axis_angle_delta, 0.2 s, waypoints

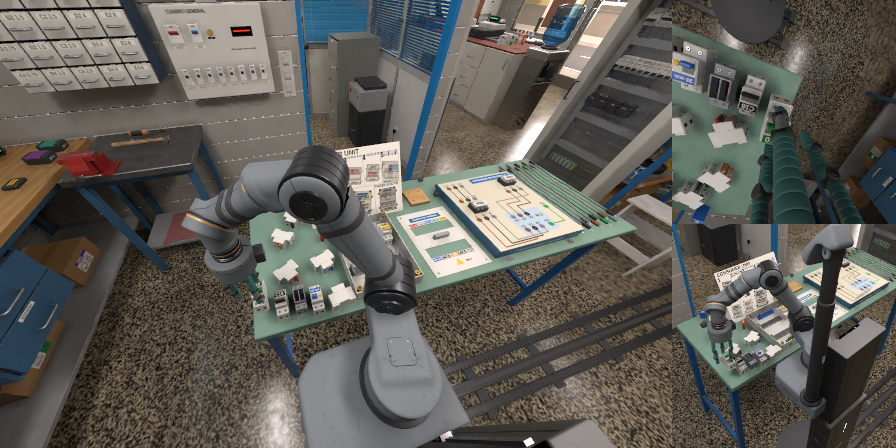R 376 284 124, 1 1 -100, -88 48 0, 53. Base. Camera 16 145 734, 65 -21 -73, -30 -95 0

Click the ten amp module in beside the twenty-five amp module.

position: 0.7 -2.0 3.2; rotation: -0.74 0.15 -0.65 0.4; gripper: 4.0
